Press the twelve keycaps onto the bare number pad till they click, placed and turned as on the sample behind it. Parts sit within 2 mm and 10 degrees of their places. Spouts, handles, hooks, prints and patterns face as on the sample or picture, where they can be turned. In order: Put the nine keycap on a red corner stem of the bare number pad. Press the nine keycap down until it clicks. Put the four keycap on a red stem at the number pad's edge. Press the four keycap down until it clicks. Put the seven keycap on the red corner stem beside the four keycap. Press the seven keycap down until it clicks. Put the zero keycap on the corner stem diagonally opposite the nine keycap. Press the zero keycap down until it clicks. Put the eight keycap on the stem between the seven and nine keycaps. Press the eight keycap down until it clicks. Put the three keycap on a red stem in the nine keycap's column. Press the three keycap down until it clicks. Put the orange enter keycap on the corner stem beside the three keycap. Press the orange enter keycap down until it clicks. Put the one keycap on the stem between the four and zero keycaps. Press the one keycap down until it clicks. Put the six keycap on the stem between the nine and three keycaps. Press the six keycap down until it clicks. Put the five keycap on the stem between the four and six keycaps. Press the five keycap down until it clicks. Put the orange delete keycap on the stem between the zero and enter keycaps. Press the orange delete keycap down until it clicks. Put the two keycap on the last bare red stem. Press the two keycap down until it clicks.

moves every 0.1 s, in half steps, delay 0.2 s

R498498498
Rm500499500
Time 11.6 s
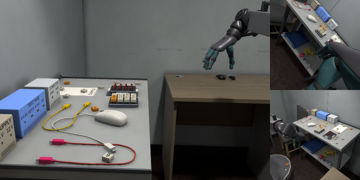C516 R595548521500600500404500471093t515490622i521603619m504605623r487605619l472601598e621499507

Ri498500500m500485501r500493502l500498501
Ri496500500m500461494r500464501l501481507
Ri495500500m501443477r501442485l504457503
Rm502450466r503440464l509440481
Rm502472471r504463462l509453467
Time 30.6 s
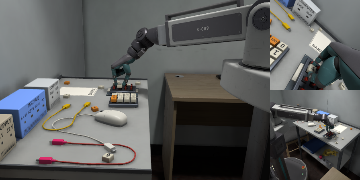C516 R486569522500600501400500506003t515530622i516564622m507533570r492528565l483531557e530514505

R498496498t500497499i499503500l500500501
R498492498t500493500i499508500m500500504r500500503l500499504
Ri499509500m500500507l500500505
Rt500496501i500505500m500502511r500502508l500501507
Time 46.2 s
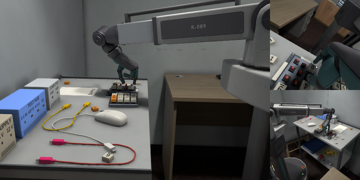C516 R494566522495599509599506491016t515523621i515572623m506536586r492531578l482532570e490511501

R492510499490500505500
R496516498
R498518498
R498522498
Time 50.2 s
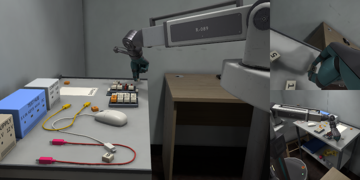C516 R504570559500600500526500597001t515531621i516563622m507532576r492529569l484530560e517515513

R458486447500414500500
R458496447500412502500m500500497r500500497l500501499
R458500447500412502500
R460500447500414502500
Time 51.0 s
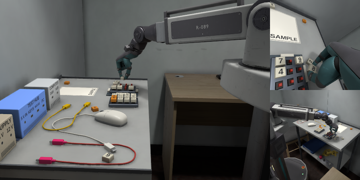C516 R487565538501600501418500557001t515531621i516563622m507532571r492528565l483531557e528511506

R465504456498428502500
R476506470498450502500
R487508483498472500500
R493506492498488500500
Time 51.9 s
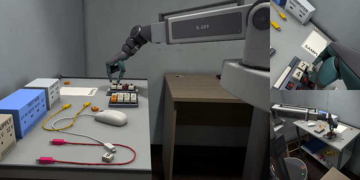C516 R479567529500600501400500506001t515531621i516563622m507532570r492529564l483531557e524512511

R498516498t500499500r500500501
R498512498t500499500r500500499
R498508498t500499500i500501500r500500499
Rt500499500
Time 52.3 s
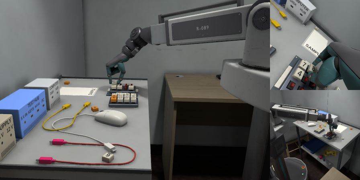C516 R479570528500600501400500506003t515530621i516564623m507532570r493529565l483531557e524515511

R498496498t500497500i500503500
R500492498i500502500
R500492498t501496500m500500503r500500502l500500502
Rt500497500i499502500m500501506r499501507l500500504
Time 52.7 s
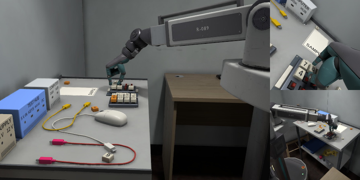C516 R479570528500600501400500506006t515528621i516566623m507532570r493529565l483531557e524514511

Ri499504500m500501506r499501505l499500509
Rm500503510l499500505
Ri500503500m500502507r500501503l500501507
R506490500500500496500m500502505r500501503l500501506
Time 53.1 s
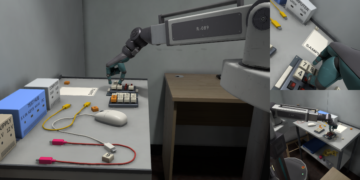C516 R479569528500600501400500506012t515525621i515569623m507533576r492530571l482531563e524514511

R514482499499500492500m500501503r500501503l500500504
R524484500499500488500m499501503r499501503l500501504
R526494500499500486500m499501503r499501503
R520502501499500488500m500501503
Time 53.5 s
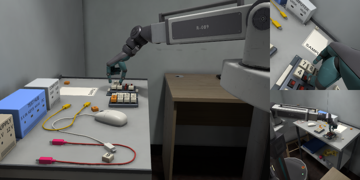C516 R482567528504600500400504506014t515524621i515571623m507535584r492531575l482532568e524511512

R510508499499500492500r500500501
R502512498
R500516498
R500520498
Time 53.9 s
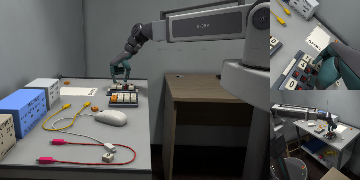C516 R486568529511599499401511506015t515524621i515571623m507536587r491532578l481532571e525511512

R500524500
hold
R500522500t500499501
Ri500502501
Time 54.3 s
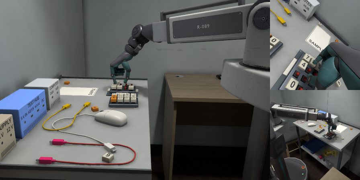C516 R486568528509600500401509506014t515524621i515570623m507536587r491532578l481532571e525512512

hold
R498518498t500498500i500506501
R480496495500498498500i500507500
R453474491500498500500i500508500
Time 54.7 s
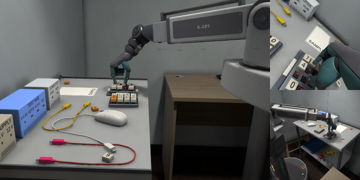C516 R485568528508600500401508506015t515523622i515569623m507536587r491532578l481532571e525512512

R417466486500496502500i500504500
R390474482500494504500i500499500
R370488480500492504500
R364496478500492504500
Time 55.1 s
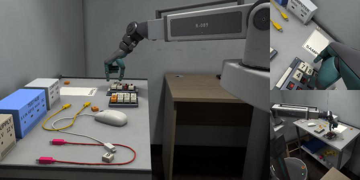C516 R473564527507600500400507504020t515522622i515576623m507536587r491532578l481532571e512508511

R364498478500492506500
R364500478500494506500
R364500480500494506500
R364504480500492506500
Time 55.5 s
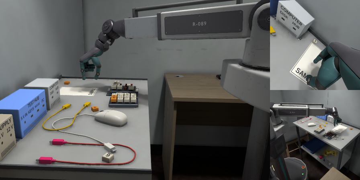C516 R445563523505600500400505498019t515521622i515574623m507536587r491532578l481532571e487508511

R372520479500492506500
R386538480500494506500
R423548488
R460546495
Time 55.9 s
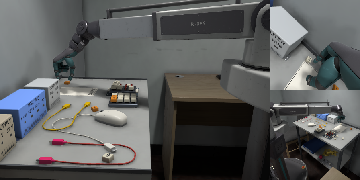C516 R418565519502600501400502493019t515521622i515574623m507536587r491532578l481532571e463513511

R486530497
hold
hold
hold
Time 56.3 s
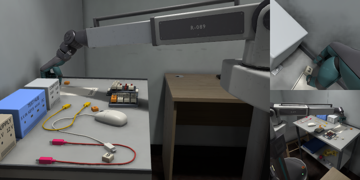C516 R410573518501600501400501492019t515521622i515574623m507536587r491532578l481532571e459518510

hold
R498500498
R498502498500498500500t500502500i500492500
R498514500t501505500i501489499
R500526500t500508500
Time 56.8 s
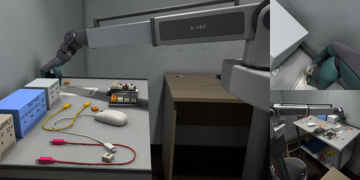C516 R410573518500600501400500492019t515521622i515574623m507536587r491532578l481532571e459519510

R500524500t500510500
R498516498t500504500i500499500
Rt500504500
Rt500503499i500501500l501500500
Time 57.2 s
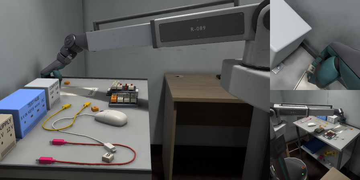C516 R410577518500600501400500492006t515529622i516564622m507536587r491532578l481532571e459522511

Rt501509497i501493499m500499497r500499497l501499498
Rt502514495i502486497m500498496r500499496l502499496
Rt501514495i502485496m500498496r500499496
Rt501517494i502483495m500498496r500499496l502500496
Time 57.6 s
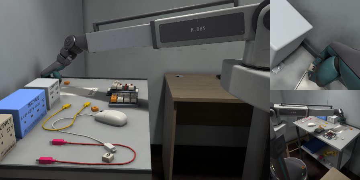C516 R410578518500600501400500492002t515532622i516564623m507535585r491531576l482531569e458522511

Rm500498496r500499496l502500496
Rm500499496r500499496l501500496
R502498500m500499496r500499496l501499496
R516478503m500499496r500499496l501500496
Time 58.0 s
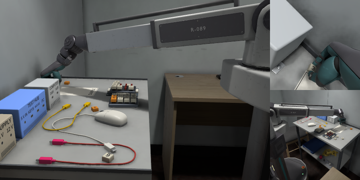C516 R410578518500600501400500492001t515533622i516563622m507533580r492530572l483531563e458522511

R535454507m500499496r500499496l501500496
R567440513500502500500t503517494m500499496r500499496
R598440519500506500500m500499496r500500496l500500498
R618454523500506500500
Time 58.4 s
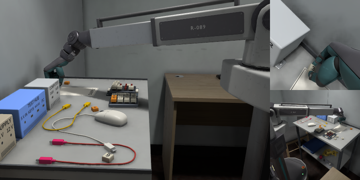C516 R417570520500600501400500492000t514533622i516563622m507532575r492528567l483531558e466516512

R624470525500506500500m500500497r500500497
R622486525500506498500
R622496525500506498500
R624500525500506498500
